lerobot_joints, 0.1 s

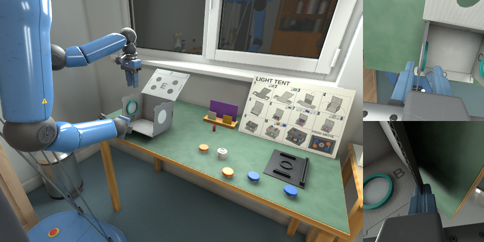R joints -3 -23 92 65 -26 35, 429 -108 40, 76 44 -48, -57 10 -81, 1. L joints -32 38 70 0 -108 22, 558 -85 219, 0 0 -100, -17 -99 0, 30. Torso joints 707. Base. Camera -257 -683 528, 82 33 -47, 38 -92 2
{"right_j1.pos": -3.2, "right_j2.pos": -22.6, "right_j3.pos": 92.4, "right_j4.pos": 65.2, "right_j5.pos": -25.8, "right_j6.pos": 35.4, "right_grip.pos": 1, "left_j1.pos": -32.1, "left_j2.pos": 37.8, "left_j3.pos": 70.5, "left_j4.pos": 0.1, "left_j5.pos": -108.2, "left_j6.pos": 22.5, "left_grip.pos": 32, "t1.pos": 707.4, "forward.pos": 0.0, "left.pos": 0.0, "turn_left.pos": 0.0}

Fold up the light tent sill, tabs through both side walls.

{"right_j1.pos": -1.5, "right_j2.pos": -20.6, "right_j3.pos": 94.3, "right_j4.pos": 50.1, "right_j5.pos": -34.8, "right_j6.pos": 54.8, "right_grip.pos": 0, "left_j1.pos": -32.1, "left_j2.pos": 37.9, "left_j3.pos": 70.4, "left_j4.pos": 0.1, "left_j5.pos": -108.3, "left_j6.pos": 22.5, "left_grip.pos": 32, "t1.pos": 707.4, "forward.pos": -0.1, "left.pos": 0.1, "turn_left.pos": 0.0}
